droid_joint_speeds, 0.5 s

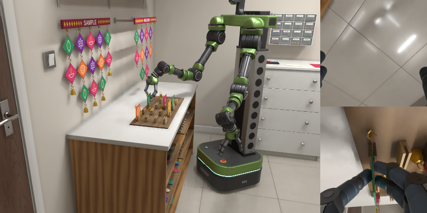R joints -19 35 79 -18 -68 -115, 748 16 846, 29 41 -86, -82 57 0, 0, tips 0 -9 147, 12 8 148, -12 7 148. L joints 41 32 52 -27 -114 -45, 442 594 633, 0 0 -100, -100 0 0, 126, tips 0 75 145, 12 -74 147, -12 -74 147. Torso joints 486. Base. Camera 1390 1824 1423, -35 -88 -32, -93 37 1

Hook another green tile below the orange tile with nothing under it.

[0.00, 0.05, 0.08, 0.01, -0.12, -0.04, 1.00, 0.000, 0.020, -0.013, 0.000, -0.012, -0.009, 0.000, -0.016, -0.009, 0.00, 0.00, 0.00, 0.00, 0.00, 0.00, 0.00, 0.000, 0.000, 0.000, 0.000, 0.000, 0.000, 0.000, 0.000, 0.000, 0.000, 0.000, 0.000, 0.000]
